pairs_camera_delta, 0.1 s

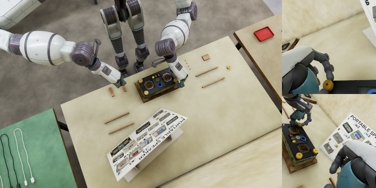R -141 -67 1068, 1 31 95, 85 50 -17, 15, tips 24 34 133, 26 83 135, 9 55 92. L 210 -83 1192, 3 33 94, -81 -55 22, 1, tips 12 -42 133, 38 -73 136, 8 -55 90. Base. Camera 1185, -1 -31 -95

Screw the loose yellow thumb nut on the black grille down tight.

R: position x=+0 y=+0 z=+0 grip=-1 thumb thumb_x=+0 thumb_y=+0 thumb_z=+0 index index_x=+1 index_y=+0 index_z=+0 middle middle_x=+0 middle_y=+0 middle_z=+0 | L: position x=+1 y=+0 z=+0 rotation rx=+0.0 ry=-0.1 rz=+0.0 grip=+1 thumb thumb_x=-4 thumb_y=+2 thumb_z=+0 index index_x=+3 index_y=-1 index_z=+0 middle middle_x=+0 middle_y=+0 middle_z=-1 | base forward=+0 left=+0 turn_left=+0.0
